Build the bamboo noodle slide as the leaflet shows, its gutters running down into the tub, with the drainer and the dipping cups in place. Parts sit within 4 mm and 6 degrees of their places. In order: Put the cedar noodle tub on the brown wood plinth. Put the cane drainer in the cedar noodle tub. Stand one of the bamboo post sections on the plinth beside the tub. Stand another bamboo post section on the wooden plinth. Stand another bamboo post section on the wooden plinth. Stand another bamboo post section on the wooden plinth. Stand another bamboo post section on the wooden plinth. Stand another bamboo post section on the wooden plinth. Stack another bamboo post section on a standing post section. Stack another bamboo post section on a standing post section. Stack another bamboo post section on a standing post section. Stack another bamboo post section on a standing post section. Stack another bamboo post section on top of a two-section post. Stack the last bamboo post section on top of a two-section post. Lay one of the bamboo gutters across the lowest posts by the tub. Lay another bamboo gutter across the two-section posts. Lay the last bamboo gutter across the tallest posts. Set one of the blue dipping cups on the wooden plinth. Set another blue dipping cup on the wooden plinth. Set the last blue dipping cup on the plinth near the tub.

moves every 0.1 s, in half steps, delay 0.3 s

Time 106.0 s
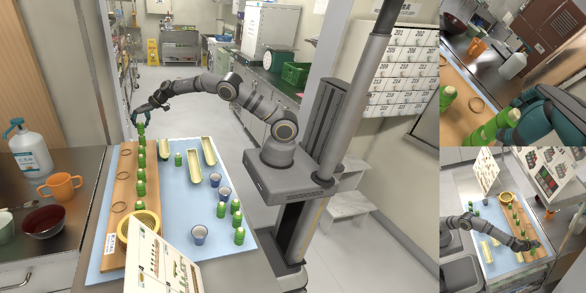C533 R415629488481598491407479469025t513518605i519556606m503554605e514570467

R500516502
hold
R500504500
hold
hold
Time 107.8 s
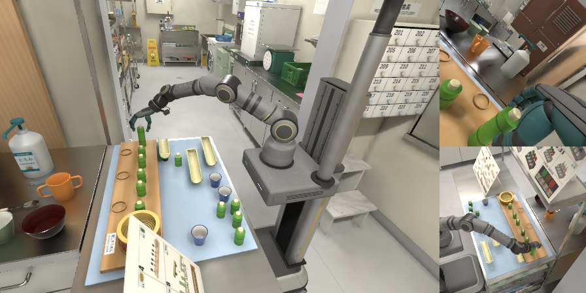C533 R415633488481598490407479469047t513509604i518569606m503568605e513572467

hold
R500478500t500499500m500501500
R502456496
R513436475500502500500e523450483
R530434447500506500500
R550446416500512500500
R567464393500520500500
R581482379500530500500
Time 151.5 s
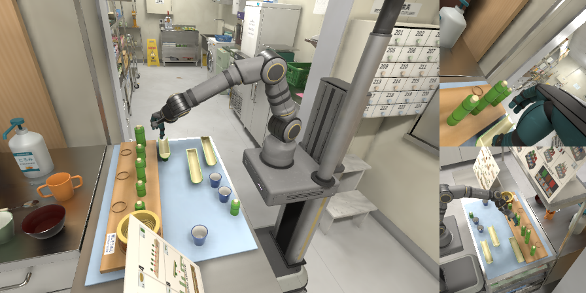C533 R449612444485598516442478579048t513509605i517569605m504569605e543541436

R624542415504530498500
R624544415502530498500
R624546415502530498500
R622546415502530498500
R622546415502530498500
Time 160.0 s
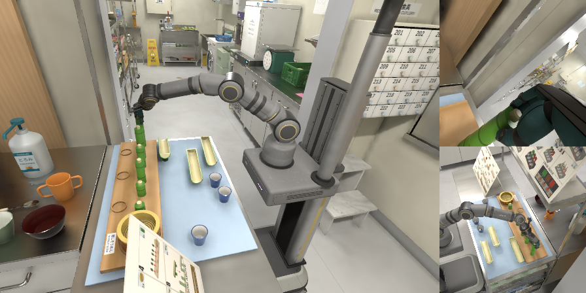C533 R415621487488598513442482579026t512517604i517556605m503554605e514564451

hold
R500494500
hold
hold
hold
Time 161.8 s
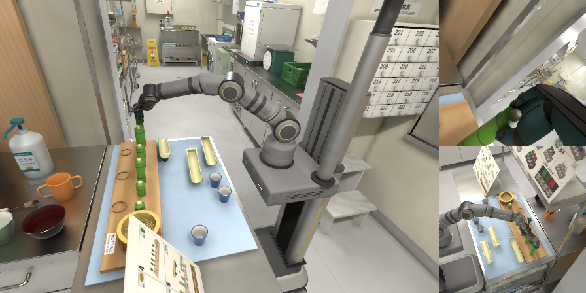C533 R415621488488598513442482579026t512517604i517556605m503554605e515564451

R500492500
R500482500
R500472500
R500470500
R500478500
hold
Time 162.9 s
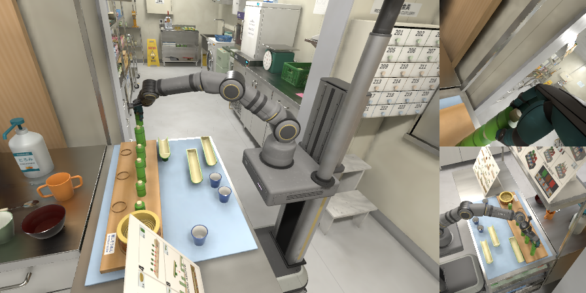C533 R415616488488598513442482579026t513517604i517556605m503554605e515563451

R500502500
R500508500
R500514502
R500520502
R500522500
R500520500
R500516500
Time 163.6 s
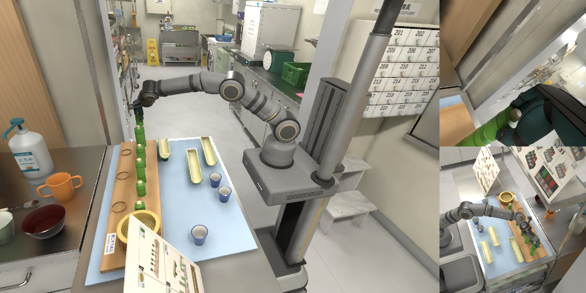C533 R415618488488598513442482579026t513517604i517556605m503554605e515563451

hold
hold
R500502500
hold
hold
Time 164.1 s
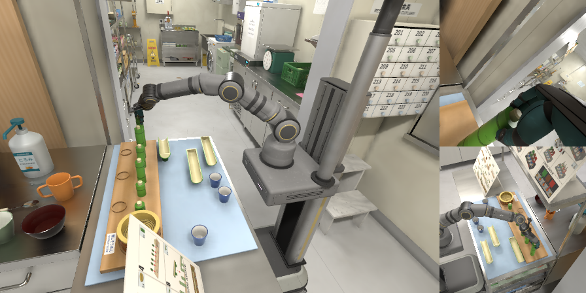C533 R415621488488598513442482579025t513517604i517556605m503554605e515564451

Rt501508499i500495499m500499500
R500500500t500499500i500499500m500499500
Ri500501500m500501500
Rt500498500i500502500m500502500
Rt500498500i500502500m500503500
Rt500497500i500503500m500503500
Rt500493500i500509500m500511500
Rt500495500i500509500m500511500
Rt500497500
hold
Rt500501500
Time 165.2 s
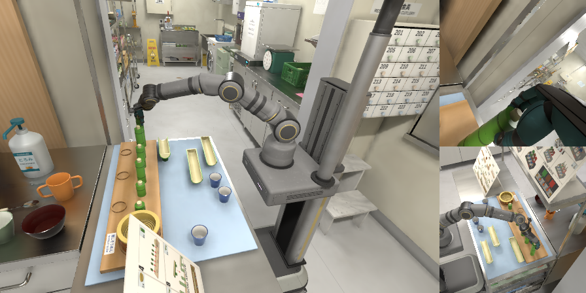C533 R415621488488598513442482579040t512511605i517564606m503562605e515564451

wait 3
R502476500t500495500i500506500m501506500
R506456496498498500500t500490500i500510500m501510500e514480511
R529438485498492498500
R555438470496482496500m500505500
R582456453496470494500
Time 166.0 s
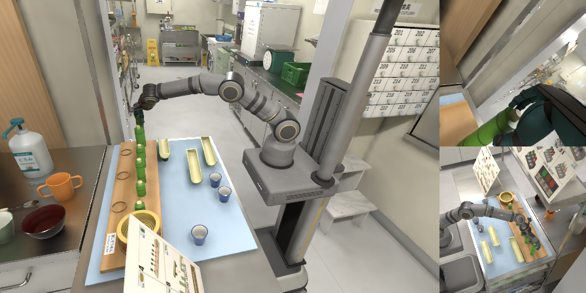C533 R415620488488598513442482579050t512508605i517571606m503571605e515564451

R601482440496458490500
R609508436497450488500
R611524435495446486500
R611536433495444484500
R609542434497444484500
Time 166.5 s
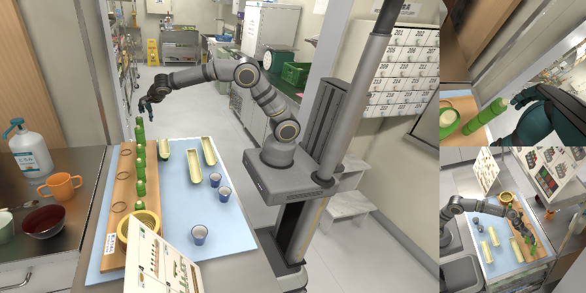C533 R428611480489599509429486569065t512500605i517578606m504578606e527550451

R607548434499444484500
R605550436501446484500
R603552436501446484500
R603556436501444484500
R603558438503444484500
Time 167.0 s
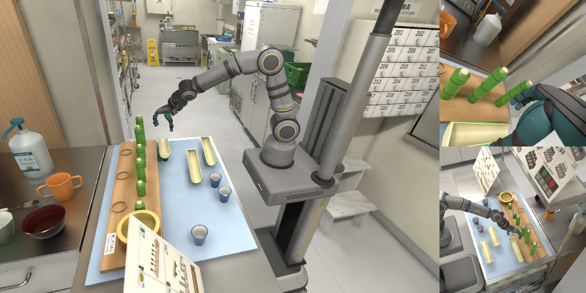C533 R451619466497600505406495535065t512500605i517578606m504578606e547538452

R601558438503446486500
R594558442505448486500
R584554447504452488500
R568550457504460490500
R551542468504468492500
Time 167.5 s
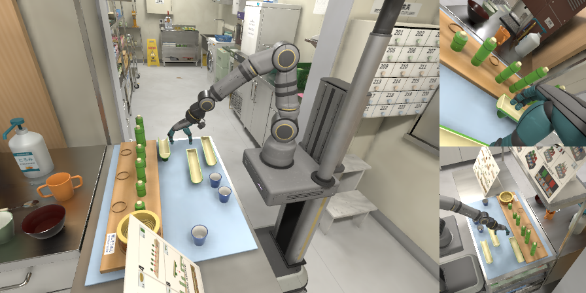C533 R469629455504600506400504502065t512500605i517578606m504578606e556535452

R533528479502480494500
hold
hold
hold
hold
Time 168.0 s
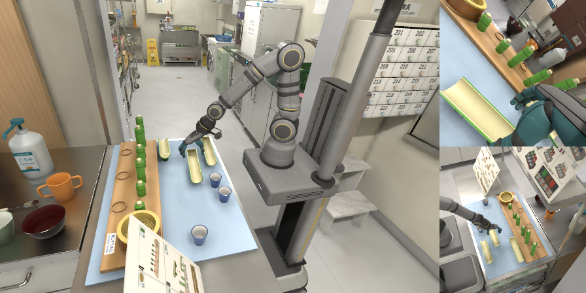C533 R481637448507599511403509479065t512500605i517578606m504578606e559535451

hold
R498510502
R496522502500500498500
R496536502
R496542500t501502500i500498500m500498500
R498542500t501504500i500496500m500495500
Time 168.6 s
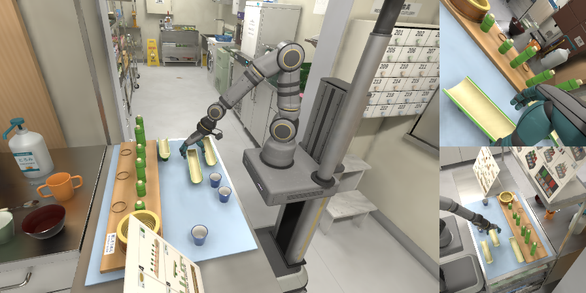C533 R481638447508599511403510478065t512500605i517578606m504578606e558535452

R500536500t500504500
R500528500t500504500i500496500m500495500
R500520500t500504500i500496500m500495500
Rt500504500i500496500m500495500
Rt500504500i500496500m500495500
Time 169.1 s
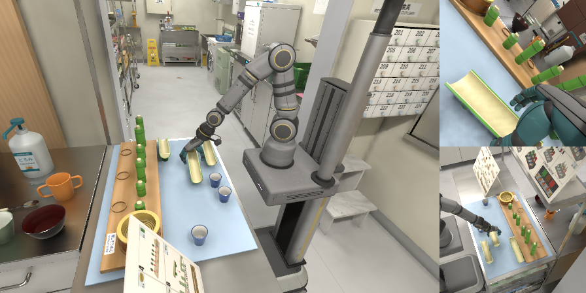C533 R481645448509599511403511478059t513503605i517575606m504574606e553536454

Rt500504500i500496500m500495500
Rt500504500i500495500m500495500
Rt500504500i500495500m500494500
Rt500504500i500495500m500499500
R498496500t500499500i500494500
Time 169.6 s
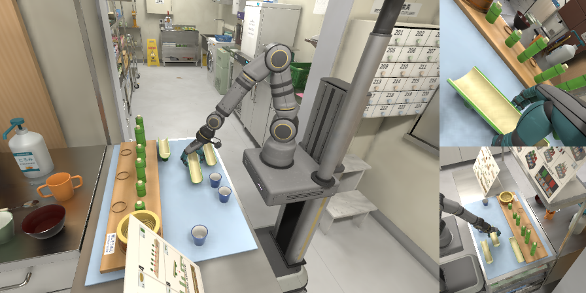C533 R481648447509599511403511478047t513509605i517569605m504567606e550537454

R494480496t500503500i500498500m500498499
R489462486t500508499i500496499m500495499
R473446467t501514499i500494499m500494499
R456436446i500493499
R439436425500498500500t501514498i500492498m500494498
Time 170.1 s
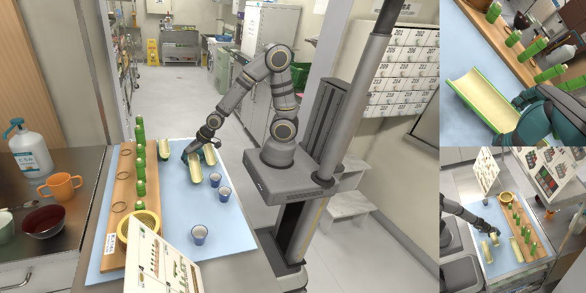C533 R481647447509599511403511478043t513509605i517564606m504564605e552536453

R428438409500498502500t500513498
R418444399
R414450392500498502500i500492499m500494499
R413456388500498502500
R413460386
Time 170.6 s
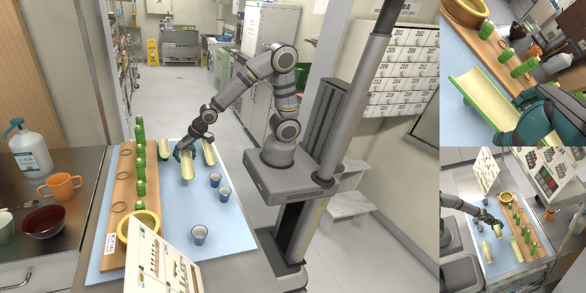C533 R473636437508599511403511477040t513511604i518564605m504563605e553536448

R413464386500498502500
R413468388498498504500
R418474395498498504500
R426478405e440550461
R439488419e447548468
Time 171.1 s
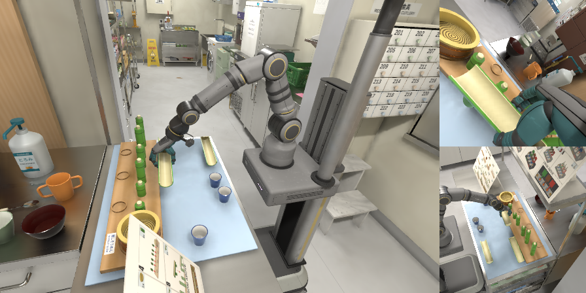C533 R454627413508599511403510476040t513512604i518564605m504564606e540542438

R451494438500498502500e457542474
R470498463
R483498481
hold
hold
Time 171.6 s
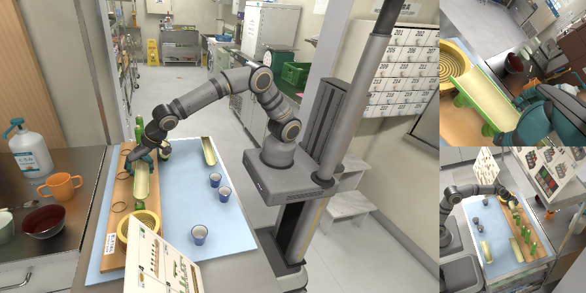C533 R442624397507599511403509475040t513512604i518564605m504564606e531550432

hold
hold
R500510500504498502500
R500520498510496504500
R500526498510496502500
R500526498508496502500
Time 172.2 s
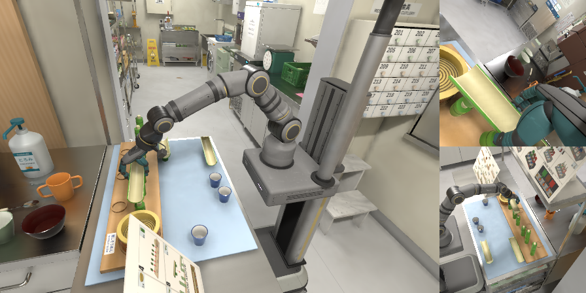C533 R440624395506599511404509475040t513512604i518564605m504564606e529552431

R500524500
R500522502
R498518502
R500514502
R500510502
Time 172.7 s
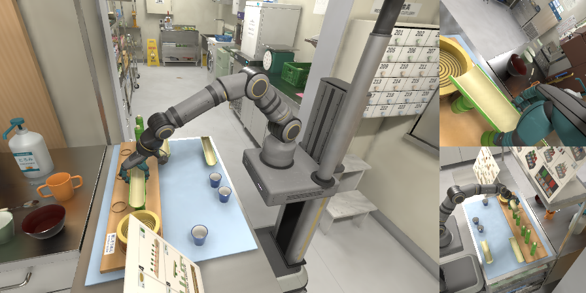C533 R440628394504599516404508473040t513512604i518564605m504564606e529553429

hold
hold
hold
Rt500506499i500496499m500497499
Rt500499500i500499500m500499500
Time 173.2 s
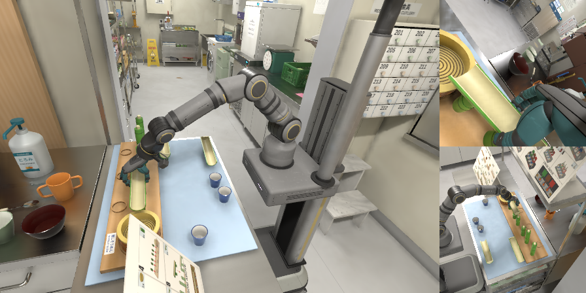C533 R440631394504599516404508473039t513512604i518564605m504564606e528554428

Ri500501500m500501500
Rt500499500i500502500m500502500
Rt500499500i500503500m500503500
Rt500498500i500503500m500503500
Rt500493500i500509500m500510500
Rt500491500i500511500m500511500
Rt500494500
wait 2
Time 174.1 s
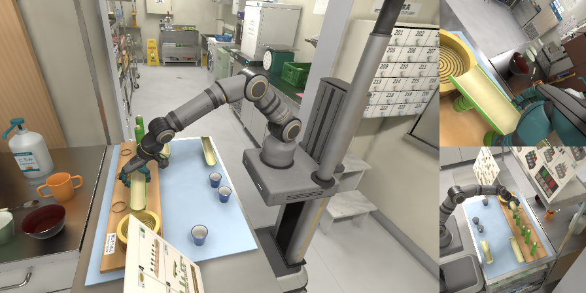C533 R440631395504599516404508473053t513506604i518571605m503571606e528554428

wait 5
R500476500t500499500i500501500m500501500
R502456504
R511438518
R524436541498500500500
R545454570496502500500
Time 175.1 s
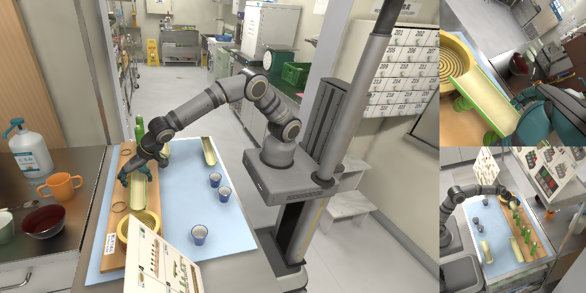C533 R440630394504599516404508473065t513501604i518578605m503578606e528554429

R562478597494502500500
R575500615490502500500
R581512623488502500500
R583518628486502499500
R583522628484502499500
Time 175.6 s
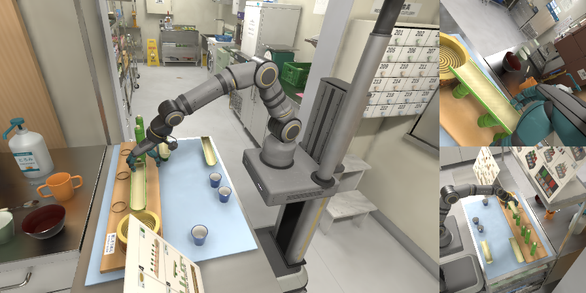C533 R447621405503599514404507473066t513500604i518578605m503578606e536546435

R583524628484502499500
R583526626484504499500
R583528628486504499500
R583530628486502499500
R581530627486502499500
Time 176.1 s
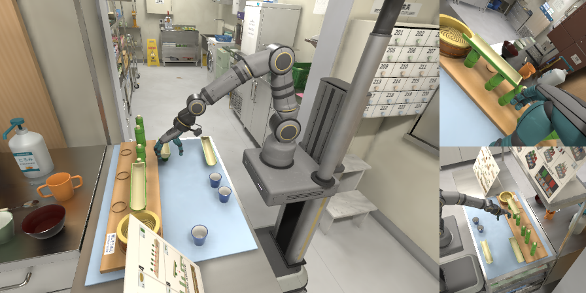C533 R463625429503600503404504474066t513500604i518578605m503578606e550537448

R581530625484502501500
R579530623484502501500
R579530621484502501500
R573530613486502501500
R568530603488502502500
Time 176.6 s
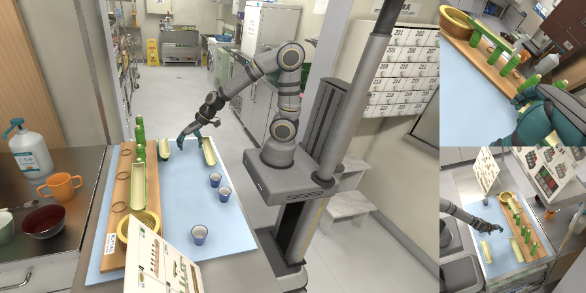C533 R481631456503600492403501476066t513500604i518578605m503578606e562534453

R555530584490502500500
R543526566492502500500
R526520543
R513510523498500500500
hold
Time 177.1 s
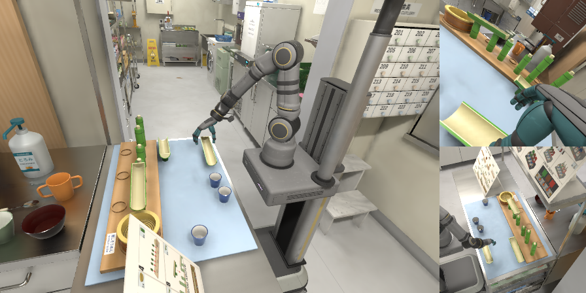C533 R493637473502599484403498477066t513500604i518578605m503578606e560535457

hold
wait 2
R498510502
R498520502502502498500
R498532502
R498540500t500504500i500497500m500498500
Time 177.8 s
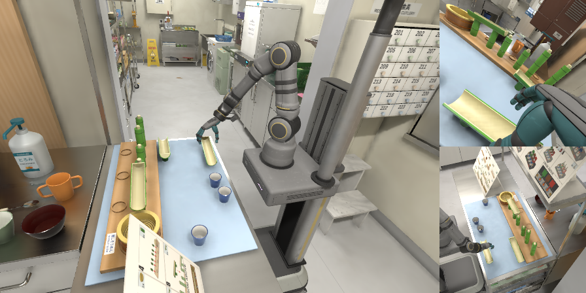C533 R495638477502598482403498477066t513500604i518578605m503578606e559536460

R498540500t500506500i500495500m500495500
R498538500t500506500i500495500
R498528500t500506500i500495500m500495500
R500518500t500505500i500495500m500495500
R500510500t500505500i500495500m500495500
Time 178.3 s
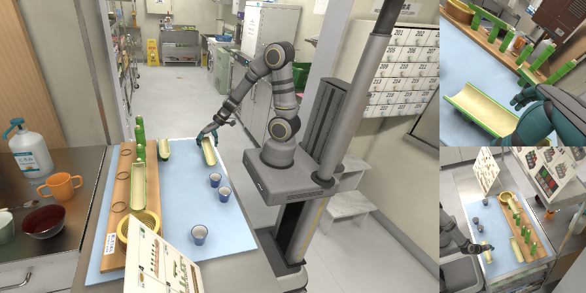C533 R495645478503598483403499478058t513504604i518575605m503575606e555537463

Rt500505500i500495500m500495500
Rt500505500i500495500m500494499
Rt500504500i500495500m500494499
Rt500499500i499500500m500495500
Rt500503500i500499500m500499500
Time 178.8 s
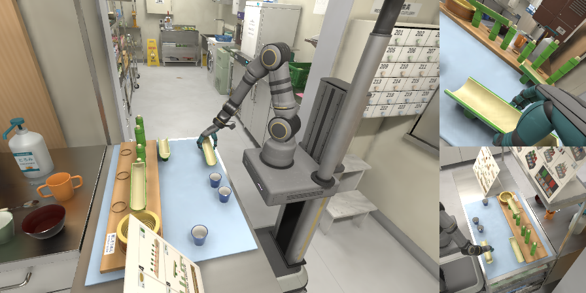C533 R495648478503599483403499478044t513511604i518568605m504568606e552538465

R496498498t500508500i500496500
R488484494t501514498i500492499m500498499
R475468485m500497499
R453452470t501513498i500491499m500494499
R432442457500498500500
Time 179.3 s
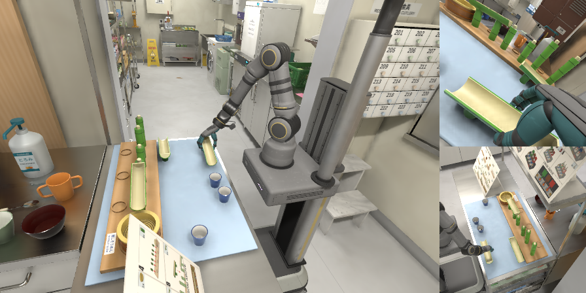C533 R495648477503598483403499478041t513513605i518566605m503566605e552538465

R410436444
R397434436
R389434429
R387434427
R385436425500498502500
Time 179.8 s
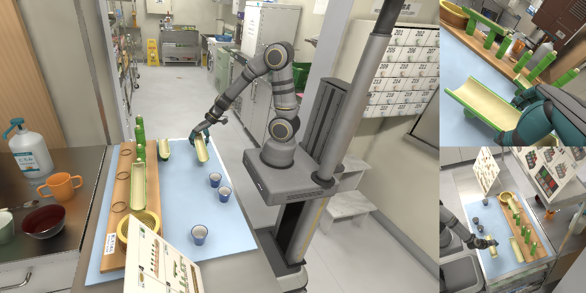C533 R484639471503598483403499477039t513514604i518565605m503565605e554537460

R383438425
R383438425
R383440425
R383442425
R383444425
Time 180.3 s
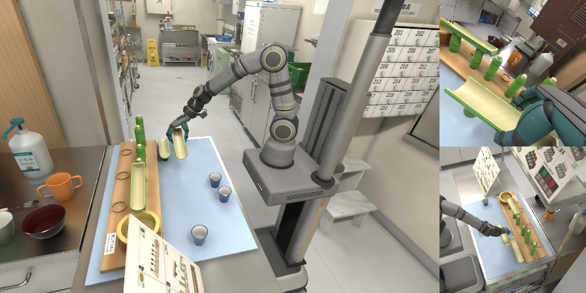C533 R462626457503599483403499476039t513514604i518565605m503565605e549538457

R389448429
R399456436500498500500
R416466446
R434478459
R457488474
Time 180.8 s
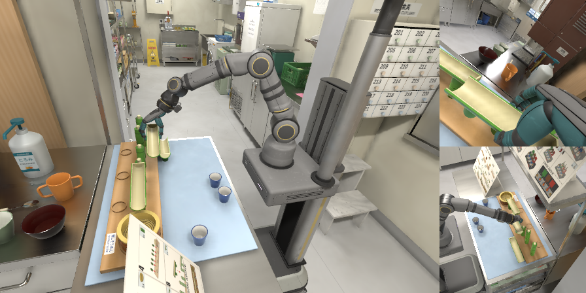C533 R440615443504599483403499475039t513514604i518565605m503565605e537543454

hold
hold
hold
R500498500
hold
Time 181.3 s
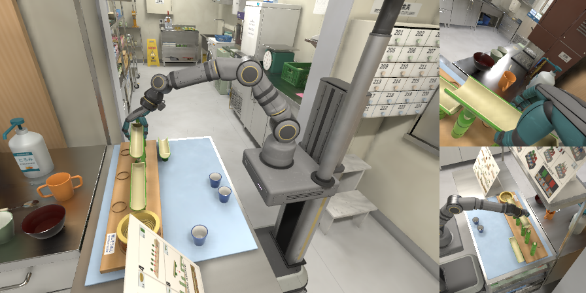C533 R429612436504599483403500474039t513514604i518565605m503565605e528549451

hold
R502508500502500502500
R502516498504500502500
R502522498
R502524498502500502500
R500522500
R500522502
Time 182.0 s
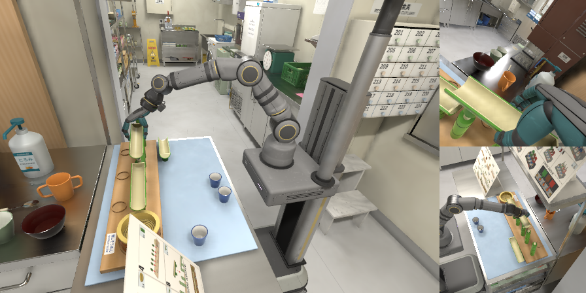C533 R429613436503599484403499475039t513514604i518565605m503565605e528549451

R500518500
R500516500
hold
hold
hold
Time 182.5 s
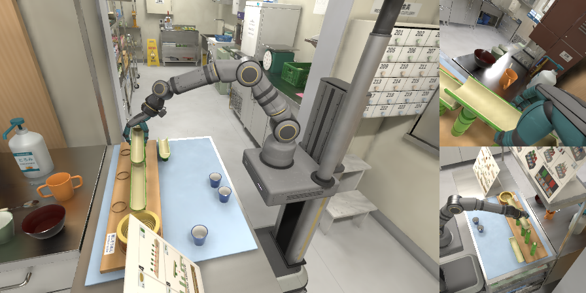C533 R429617436502599485403498475039t513514604i518565605m503565605e528549451

hold
Rt501506499i500495499m500498499
Rt499500500i500499500m500499500
Rt500499500i500501500m500501500
Rt500499500i500502500m500502500
Rt500499500i500503500m500503500
Rt500498500i500503500m500503500
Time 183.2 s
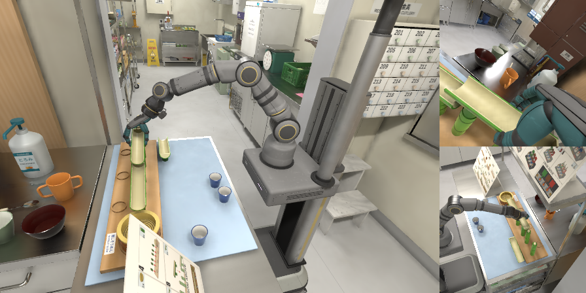C533 R429619435502599485403498475041t513512604i518566605m503565605e527550451

Rt500492500i500508500m500508500
Rt500490500i500509500m500510500
hold
hold
hold
hold
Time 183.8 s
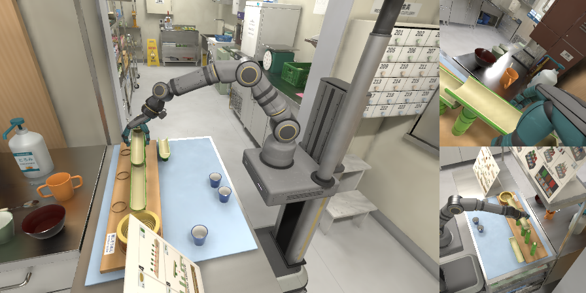C533 R429619435502599485403498475061t513503605i518577606m503576605e527550451

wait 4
R500480504t500499500i500501500
R502458508
R509436526500500502500
R518426547500500504500
R529438579502500506500
R536458604502500506500
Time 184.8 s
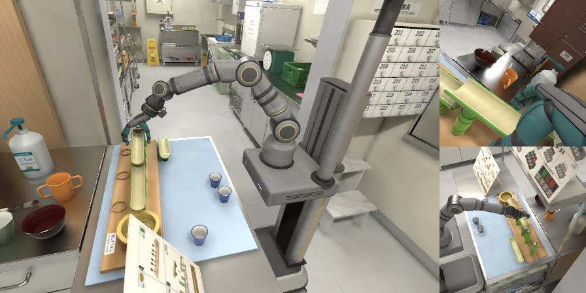C533 R429617436502599485403498475065t513500604i518578606m503578605e528549451

R541488620502500506500
R545514626502500508500
R543542624502500508500
R541566616502502508500
R536588600502502508500
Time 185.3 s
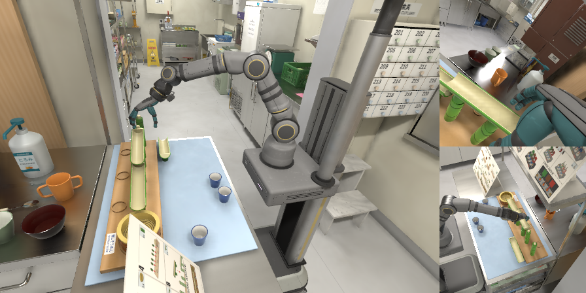C533 R434606450498599486403495475065t513500604i518578606m503578605e535544455

R531606583502502508500
R521612561502500508500
R514610543502500506500
R509596524502500506500
R505578512
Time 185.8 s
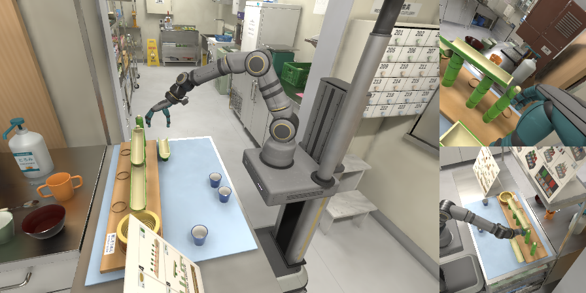C533 R442619472493599486404489475065t513500604i518578606m503578605e537544464

R504550506
R502526502
hold
hold
hold
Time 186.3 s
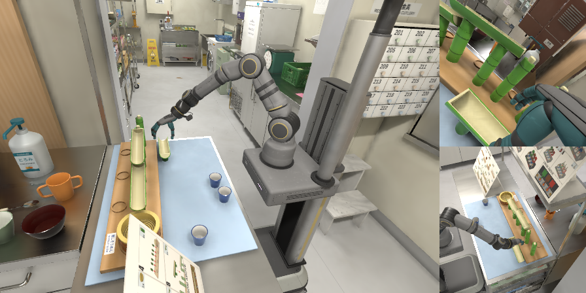C533 R444637477489599487404486475065t513500604i518578606m503578605e534549472

hold
R498510500502500500500
R496522500
R496536500
R498542500t500503500i500498500m500497500
R498542500t500505500i500496500m500495500e486518511
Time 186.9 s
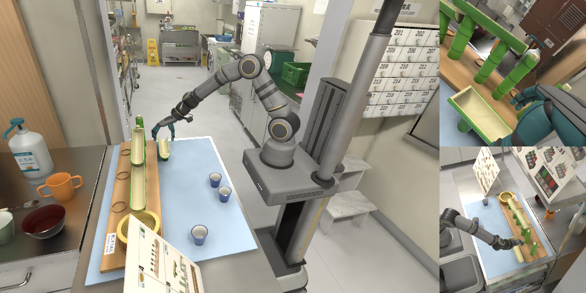C533 R444638477489599487404486475065t513500604i518578606m503578605e533550473

R500536500t500505500i500496500m500495500
R500528500t500505500i500496500m500495500
R500518500t500505500i500496500m500495500
Rt500505500i500496500m500495500
Rt500504500i500495500m500495500
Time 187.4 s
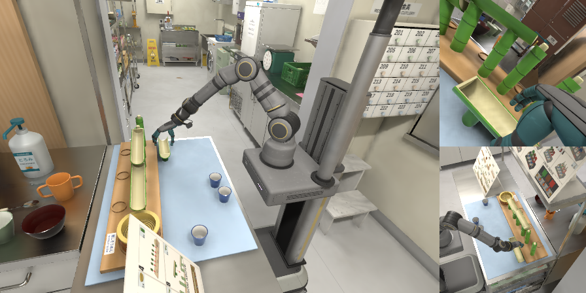C533 R443645478489599488404486475058t513504604i518575605m503574605e531553475

R500502500t500504500i500495500m500495500
Rt500504500i500495500m500495500
Rt500504500i500495500m500495500
Rt500499500i500495500m500500499
R500496500500502500500i500497500m500501500
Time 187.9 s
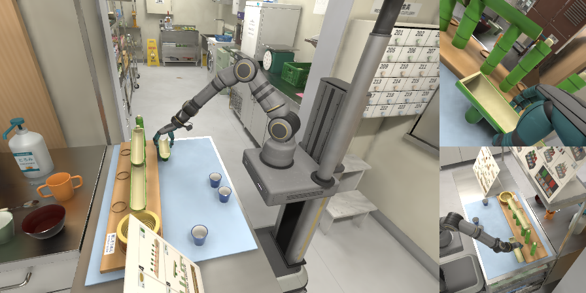C533 R443648478489599488404486475045t513510604i518568605m503567605e530554476

R500478500t500505499m500498499
R500458498500506500500t500511499i500496499m500496499
R504442494500518500500t501515498i500493499m500494499
R511436486500532500500
R517444481500546500500i499492498m500494499
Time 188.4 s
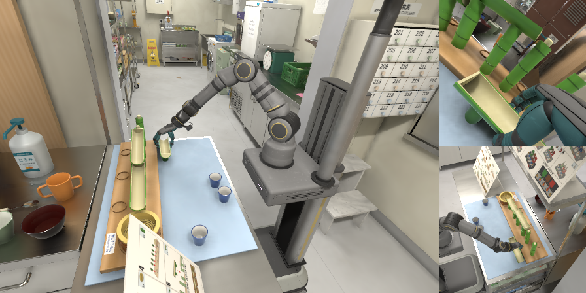C533 R444647478489599488404486475042t513510604i518564606m503565605e530554476

R521454477500554500500
R521470477500552500500i499492499
R521480479500546498500i500493499
R523490479500542496500e518478447
R523494479500538496500e507480418
